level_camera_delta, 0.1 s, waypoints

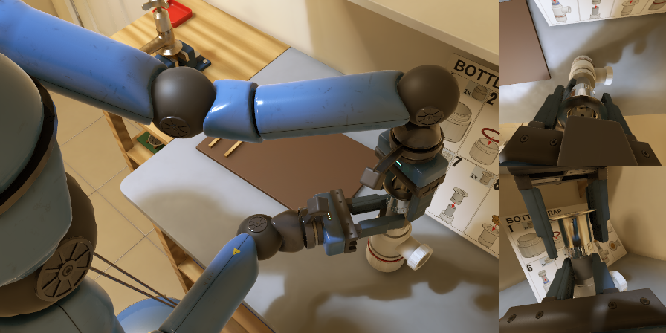R 169 722 448, 99 0 17, 17 0 -99, 31. L 178 681 450, 0 100 0, 50 0 -86, 62. Camera 884, -7 79 61, 100 9 0

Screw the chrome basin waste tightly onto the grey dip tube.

R499501500500500500489 L499501500500577500489
